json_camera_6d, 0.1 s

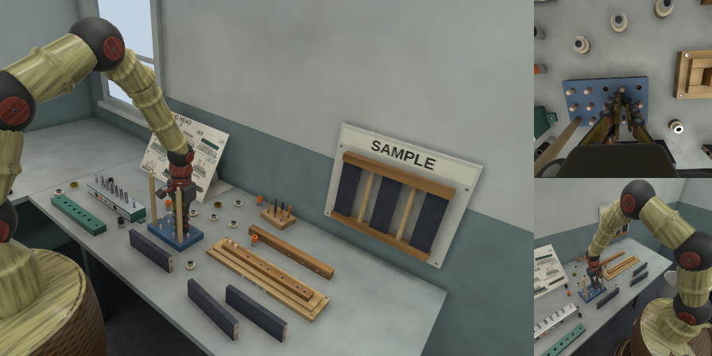R -291 168 1231, -9 87 48, 78 36 -51, 9. Base. Camera 812, 9 -87 -48
{"arm": {"position": [-0.291, 0.168, 1.231], "rotation": [0.614, -0.333, 0.716, 0.785, 0.356, -0.507], "gripper": 0.009}, "base": [0.000, 0.000, 0.000]}

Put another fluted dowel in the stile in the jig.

{"arm": {"position": [-0.291, 0.163, 1.228], "rotation": [0.614, -0.334, 0.716, 0.785, 0.357, -0.507], "gripper": 0.006}, "base": [0.000, 0.000, 0.000]}
